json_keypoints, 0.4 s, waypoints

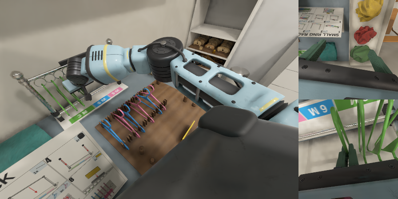R 749 -31 151, 62 15 -77, -23 97 0, 5. L 314 443 461, 0 0 -100, 0 100 0, 110. Base. Head -37 47. Camera 188 -48 539, 54 -41 -73, -61 -80 0
{"right": {"points": [675.3, -49.1, 244.0, 752.1, -43.2, 151.2, 746.3, -19.3, 151.2]}, "left": {"points": [314.1, 443.2, 581.2, 314.5, 508.3, 461.3, 314.5, 378.3, 461.2]}, "base": [0.0, 0.0, 0.000], "head": [-0.651, 0.819]}

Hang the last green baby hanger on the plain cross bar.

{"right": {"points": [681.7, -46.3, 231.0, 758.6, -38.8, 138.6, 754.0, -19.3, 138.5]}, "left": {"points": [314.0, 443.9, 581.5, 314.1, 508.9, 461.5, 314.2, 378.9, 461.5]}, "base": [0.1, 0.4, 0.000]}
